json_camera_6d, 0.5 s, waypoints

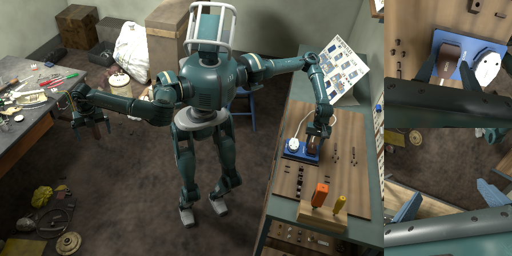R -402 25 1290, 0 72 69, 93 -25 26, 110. L 611 88 1579, -3 81 59, -94 -22 25, 49. Base. Camera 1253, 0 -72 -69
{"right": {"position": [-0.402, 0.025, 1.290], "rotation": [-0.358, -0.644, 0.676, 0.934, -0.250, 0.256], "gripper": 0.110}, "left": {"position": [0.611, 0.088, 1.579], "rotation": [-0.333, 0.548, -0.767, -0.942, -0.220, 0.252], "gripper": 0.049}, "base": [0.000, 0.000, 0.000]}

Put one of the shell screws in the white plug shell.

{"right": {"position": [-0.402, 0.025, 1.290], "rotation": [-0.358, -0.644, 0.676, 0.934, -0.250, 0.256], "gripper": 0.110}, "left": {"position": [0.522, 0.204, 1.445], "rotation": [-0.505, 0.593, -0.627, -0.863, -0.341, 0.373], "gripper": 0.015}, "base": [0.000, 0.000, 0.000]}
